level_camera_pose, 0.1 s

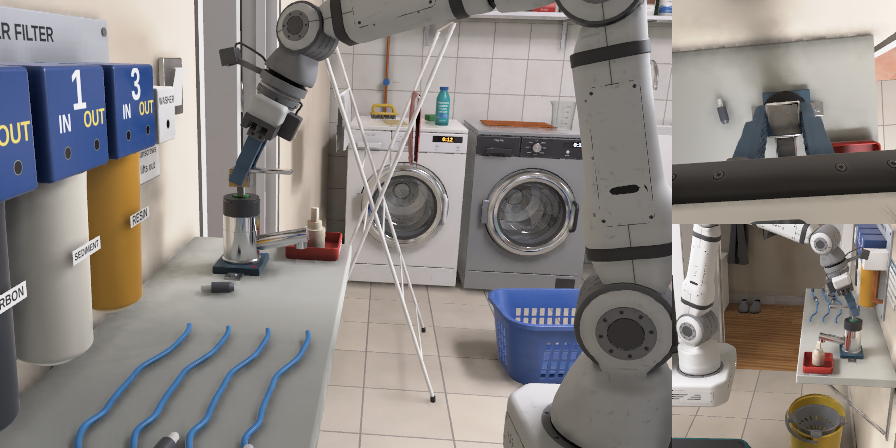R -134 167 920, -42 91 3, 7 0 100, 30. Camera 311, 1 25 97, 100 -3 0
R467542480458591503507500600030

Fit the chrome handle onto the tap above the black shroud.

R467542480458591503507500600000
